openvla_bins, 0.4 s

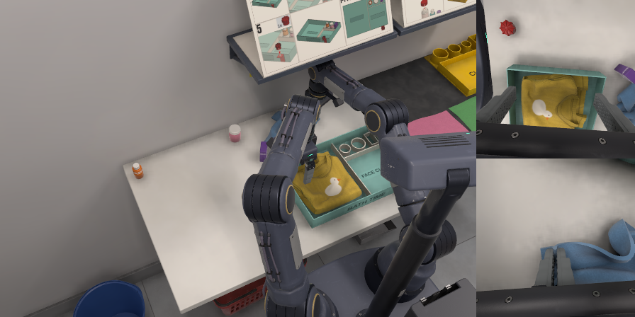R 270 -143 1702, 2 62 79, -71 56 -42, 4. L 166 16 1370, 2 61 79, -42 -71 56, 110. Base. Camera 1274, -2 -62 -79

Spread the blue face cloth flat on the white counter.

130 125 124 135 129 132 0 124 130 125 128 128 128 255 128 128 128
